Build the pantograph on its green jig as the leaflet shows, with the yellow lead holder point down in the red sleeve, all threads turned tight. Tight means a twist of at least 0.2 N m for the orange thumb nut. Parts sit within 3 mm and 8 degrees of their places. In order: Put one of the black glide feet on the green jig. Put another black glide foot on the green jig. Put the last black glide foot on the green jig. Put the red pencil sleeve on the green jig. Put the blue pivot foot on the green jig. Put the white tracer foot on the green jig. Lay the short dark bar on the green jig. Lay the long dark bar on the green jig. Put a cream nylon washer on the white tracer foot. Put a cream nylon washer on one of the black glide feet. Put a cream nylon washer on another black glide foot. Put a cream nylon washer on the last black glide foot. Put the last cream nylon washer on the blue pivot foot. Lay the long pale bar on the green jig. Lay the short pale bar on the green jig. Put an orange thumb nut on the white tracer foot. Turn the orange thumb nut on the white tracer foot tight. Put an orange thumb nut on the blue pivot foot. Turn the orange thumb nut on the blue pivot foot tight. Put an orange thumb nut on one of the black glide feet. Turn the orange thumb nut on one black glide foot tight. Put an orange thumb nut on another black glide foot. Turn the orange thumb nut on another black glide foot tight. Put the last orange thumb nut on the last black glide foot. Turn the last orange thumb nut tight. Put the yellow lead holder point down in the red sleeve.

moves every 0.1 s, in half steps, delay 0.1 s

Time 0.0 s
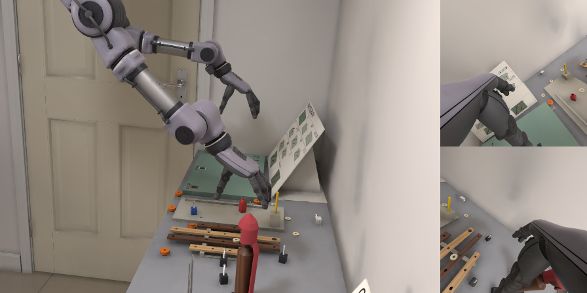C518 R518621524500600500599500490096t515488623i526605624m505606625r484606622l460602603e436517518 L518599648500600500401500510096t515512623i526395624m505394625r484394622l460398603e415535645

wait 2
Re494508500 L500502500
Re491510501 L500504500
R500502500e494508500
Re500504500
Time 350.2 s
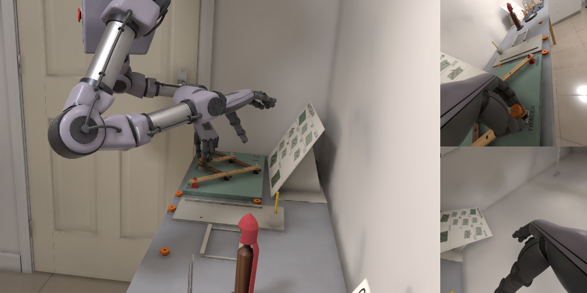C518 R526585570565571527544436563096t515488623i526605624m505606625r484606622l460602603e433571479 L490656692500600500447500585033t515477624i523429625m505429625r489460563l473461557e413581678

L497472486l500501502
L488466461500502500500r500500501
L476476426499506502500
L466490393499508502500
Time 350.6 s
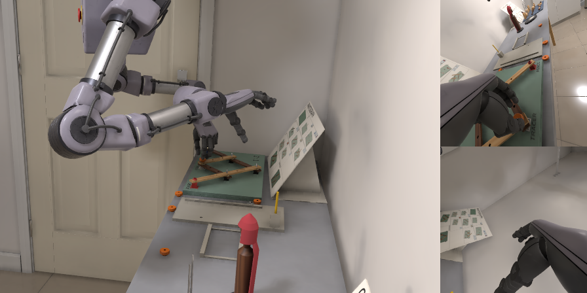C518 R526585570565571527544436563096t515488623i526605624m505606625r484606622l460602603e433571479 L488650687500600500448500585032t515477624i523430625m505430625r489460566l473462559e409580678

L463498379500508500500
L462502376500510500500
L462506376497510501500
L464508382497508501500
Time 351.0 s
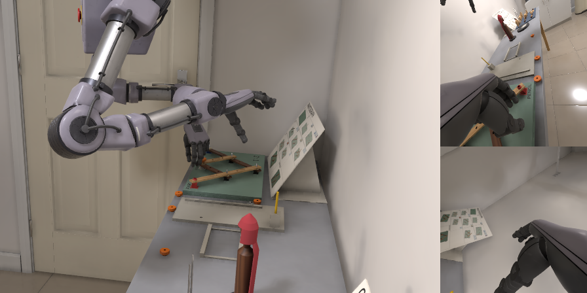C518 R526585570565571527544436563096t515488623i526605624m505606625r484606622l460602603e433571479 L480650661500600501454499589032t515477624i523430625m505430625r489460566l473463559e399585661

L467512391499508502500
L470516404500508500500
L477522419500506500500
L483528446
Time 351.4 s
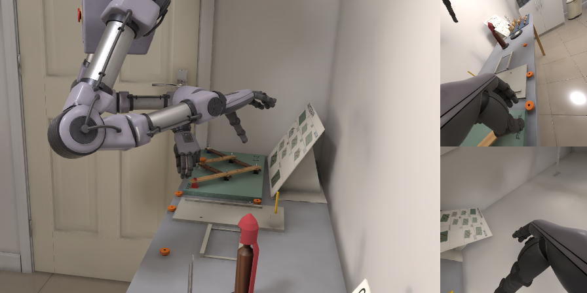C518 R526585570565571527544436563096t515488623i526605624m505606625r484606622l460602603e433571479 L474653639500600500459500591032t515477624i523430625m505430625r489460566l473463559e396587634

L492534473499502502500
L496528490
L499514497
L500504500
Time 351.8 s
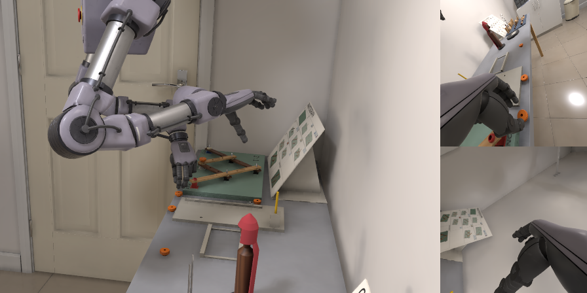C518 R526585570565571527544436563096t515488623i526605624m505606625r484606622l460602603e433571479 L472659634499600500460500592032t515477624i523430625m505430625r489460566l473463559e397587625

hold
hold
hold
hold
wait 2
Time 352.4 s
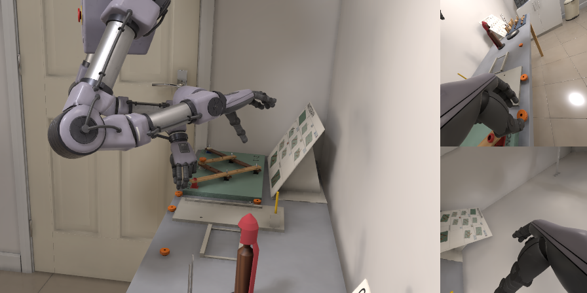C518 R526585570565571527544436563096t515488623i526605624m505606625r484606622l460602603e433571479 L472659634499600500460500592032t515477624i523430625m505430625r489460566l473463559e397587625

hold
L502520501501500498500
L504538502
L502540501
L500532500
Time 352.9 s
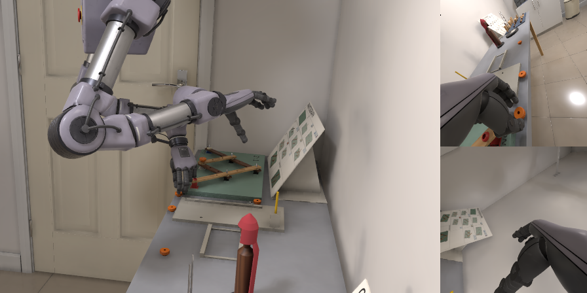C518 R526585570565571527544436563096t515488623i526605624m505606625r484606622l460602603e433571479 L473664634500600500460500592032t515477624i523430625m505430625r489460566l473463559e398587626

L500518500
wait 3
Lt500498500i500502500m500502500
Lt500495500i499505500m500505500
Li499505500
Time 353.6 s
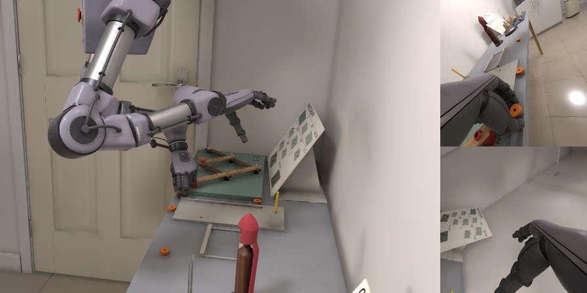C518 R526585570565571527544436563096t515488623i526605624m505606625r484606622l460602603e433571479 L473667634500600500460500592031t515477624i522431625m505431625r489460566l473463559e399588626

Lt500495500i499506500m500505500
Lt500495500m500504500
Lt500496499i500502499m500501499
Lt500492498i500504499m500502499r500500497l500500498
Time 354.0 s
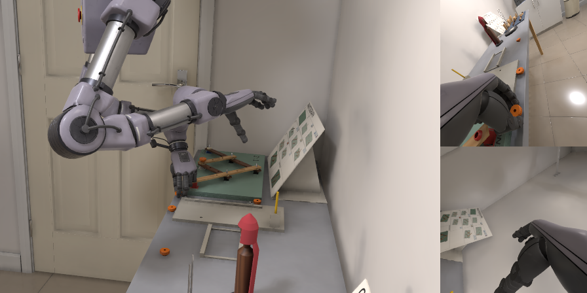C518 R526585570565571527544436563096t515488623i526605624m505606625r484606622l460602603e433571479 L473667634500600500460500592021t515472625i522436626m505436626r489460566l473463559e399588626

Lt501490497i500505498m500503498
Lr500500497l500500497
Lt501490497i499507498m500506498r500500497
Lr500500497l500500498
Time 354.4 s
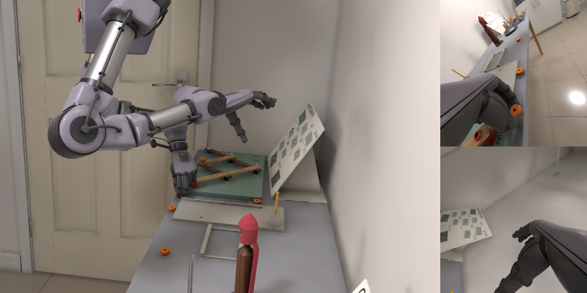C518 R526585570565571527544436563096t515488623i526605624m505606625r484606622l460602603e433571479 L473667634500600500460500592020t515470624i522436625m505436625r489460563l473462557e399588626

Lr500500497l500500498
Lt501489497r500500497l500500498
L500496500l500500498
L499472502500498500500r500499497l500499498
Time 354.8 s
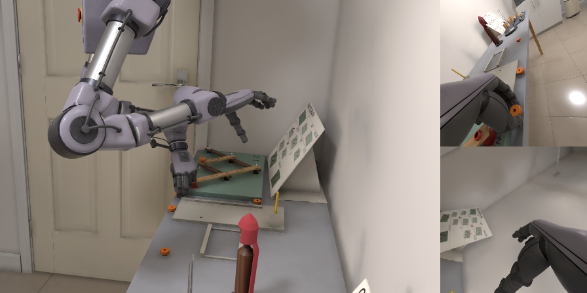C518 R526585570565571527544436563096t515488623i526605624m505606625r484606622l460602603e433571479 L473667634500600500460500592019t515471624i522437625m505437625r489460560l473462555e399588626

L501448509500492500500
L506436537500468500500
L513432568500442500500r500499499l500499498
L517442591500424500500
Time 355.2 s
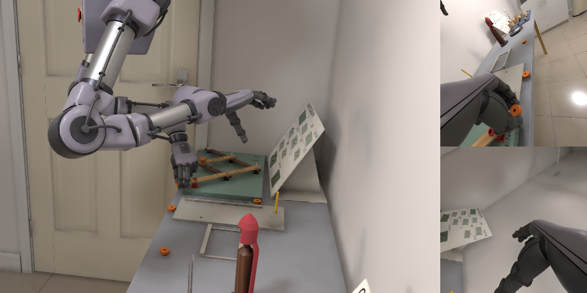C518 R526585570565571527544436563096t515488623i526605624m505606625r484606622l460602603e433571479 L473658637500600500451500587019t515471624i522436625m505437625r488459557l473462553e395586628

L520456599498416499500
L522468600498412499500t502489497r500499499l500499499
L521474602500412500500
L521480603500410500500
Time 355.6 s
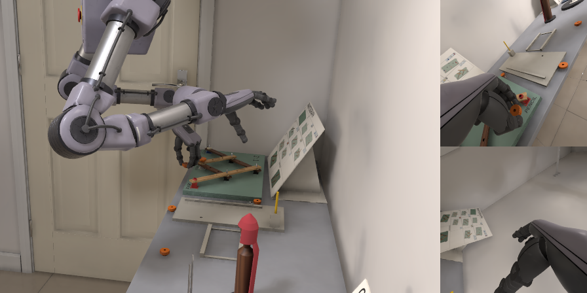C518 R526585570565571528544436563096t515488623i526605624m505606625r484606622l460602603e434571479 L477648657499600499411500545019t515471624i522436625m505437625r488458556l472461551e383581643

L523482609501408498500
L523486607503408499500
L523488607503408499500
L522490604502410501500
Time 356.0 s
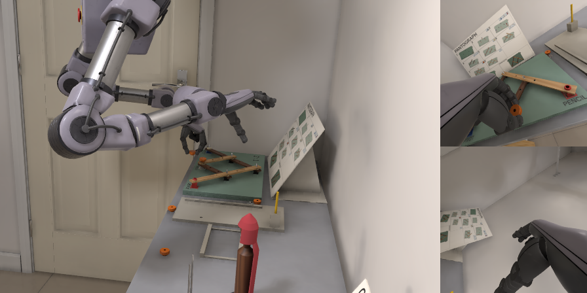C518 R526585570565571527544436563096t515488623i526605624m505606625r484606622l460602603e434571479 L481644679500600498402499482019t516471624i522436625m505437625r488457555l472460550e383580649

L522492606502408501500
L523494607503408499500
L522496604504410500500
L522498606504410502500
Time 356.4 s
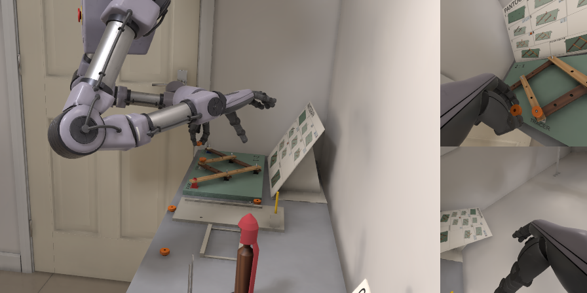C518 R526585570565571527544436563096t515488623i526605624m505606625r484606622l460602603e433571479 L486642700502600497433499426019t516471624i522436625m505437625r488457555l472460550e393584654

L523500607502408501500
L522504604502410501500
L521506602502412501500
L519512590502422501500
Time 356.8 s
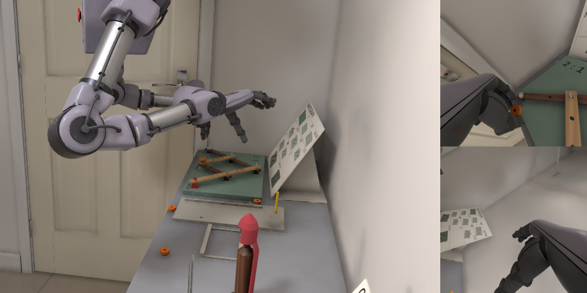C518 R526585570565571527544436563096t515488623i526605624m505606625r484606622l460602603e433571479 L490642723503600498492499400019t516471624i522436625m505437625r488457555l472460550e413588663

L516518578503434503500
L508528549501456503500
L504534523502478501500
L500526506502492501500
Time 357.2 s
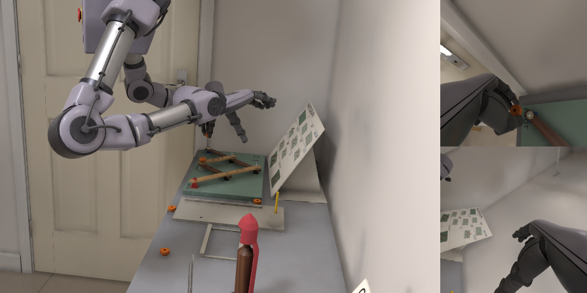C518 R526585570565571527543436563096t515488623i526605624m505606625r484606622l460602603e433571479 L494646738503600500538499407019t516471624i522436625m505437625r488457555l472460550e433586670

hold
hold
hold
hold
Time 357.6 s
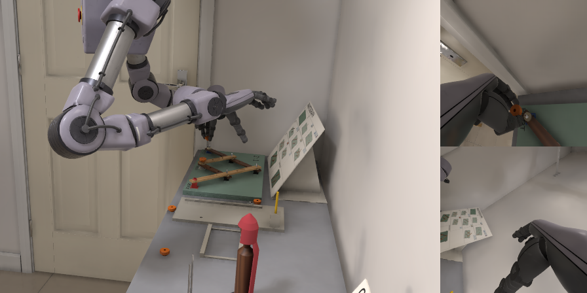C518 R526585570565571527544436563096t515488623i526605624m505606625r484606622l460602603e433571479 L494649739503600501541500409019t516471624i522436625m505437625r488457555l472460550e436585669

hold
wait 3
L507510499498500504500
L513520499498500506500
L514522497
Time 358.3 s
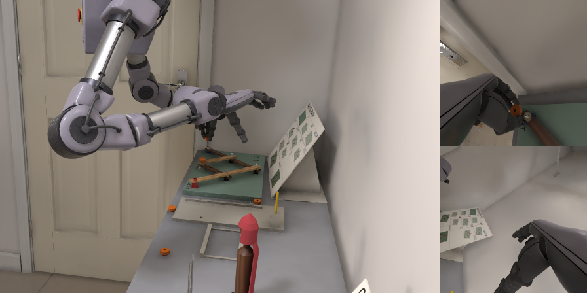C518 R526585570565571527544436563096t515488623i526605624m505606625r484606622l460602603e433571479 L494650739502600501541500409019t516471624i522436625m505437625r488457555l472460550e437585669

L508518497499500502500t500489497m500504499
L500512500
L499508502
L498504504
